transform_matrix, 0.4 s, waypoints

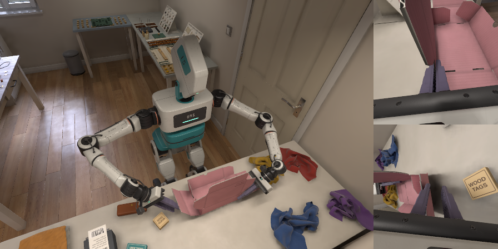R 495 -249 85, 34 65 -68, -27 -63 -73, 29. L 568 90 45, -1 -81 -59, -100 2 0, 3. Base. Camera 895 -398 1054, -65 32 -69, 43 90 2
right matrix: 0.902 -0.270 0.338 0.495 -0.431 -0.627 0.649 -0.249 0.037 -0.731 -0.681 0.085; gripper: 0.029
left matrix: -0.010 -1.000 -0.015 0.568 -0.585 0.018 -0.811 0.090 0.811 0.000 -0.585 0.045; gripper: 0.003
base: 0.000 0.000 0.000

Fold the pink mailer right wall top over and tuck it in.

right matrix: 0.877 -0.299 0.376 0.456 -0.480 -0.588 0.651 -0.200 0.027 -0.752 -0.659 0.060; gripper: 0.064
left matrix: -0.010 -1.000 0.004 0.569 -0.593 0.003 -0.805 0.091 0.805 -0.010 -0.593 0.033; gripper: 0.000
